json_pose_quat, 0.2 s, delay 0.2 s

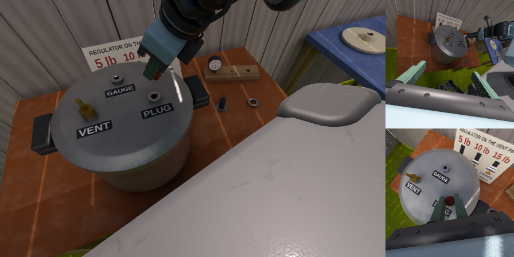R 465 -153 301, 46 26 -85, 49 -87 0, 22. L 273 240 477, 44 -62 -65, -59 -75 31, 110. Base. Head -36 57. Camera 183 -41 539, 44 -32 -84, -59 -81 0
{"right": {"position": [0.465, -0.153, 0.301], "rotation": [0.070, -0.930, -0.245, -0.266], "gripper": 0.022}, "left": {"position": [0.273, 0.240, 0.477], "rotation": [0.265, 0.876, -0.238, 0.326], "gripper": 0.110}, "base": [0.000, 0.000, 0.000], "head": [-0.633, 1.001]}

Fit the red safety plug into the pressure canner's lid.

{"right": {"position": [0.462, -0.141, 0.282], "rotation": [0.074, -0.927, -0.253, -0.268], "gripper": 0.000}, "left": {"position": [0.273, 0.239, 0.478]}, "head": [-0.631, 1.001]}
